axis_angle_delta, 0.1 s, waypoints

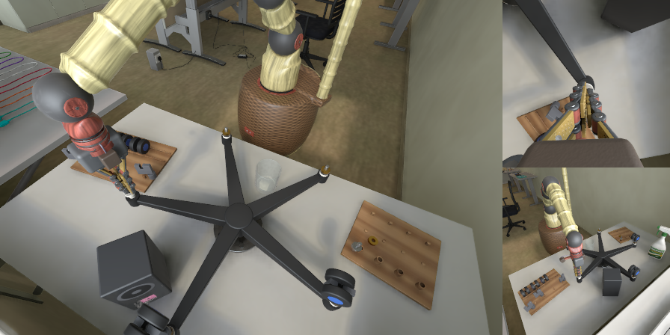R 765 81 156, -1 -1 -100, 99 10 -1, 0. Base. Camera 790 539 679, -48 -41 -78, -70 71 6

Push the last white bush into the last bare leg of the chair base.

position: -0.2 0.0 -1.2; rotation: -0.83 -0.56 -0.08 0.7
base: 0.0 -0.1 0.0
